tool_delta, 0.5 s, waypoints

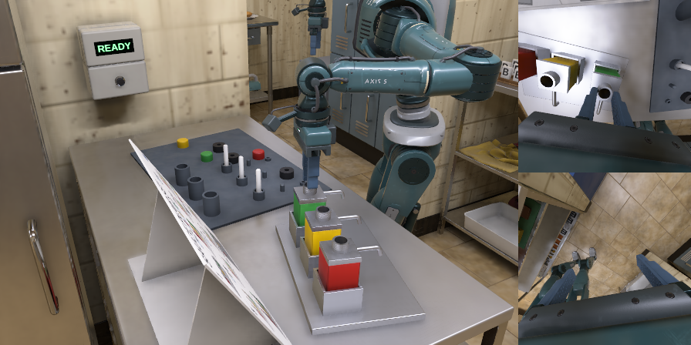R 208 387 1826, 0 100 0, 25 0 97, 110. L 93 437 840, 0 100 0, -15 1 99, 27. Base. Camera 1475, -1 45 89, 100 2 0

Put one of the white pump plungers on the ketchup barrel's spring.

L511529488500500500503 B500500500
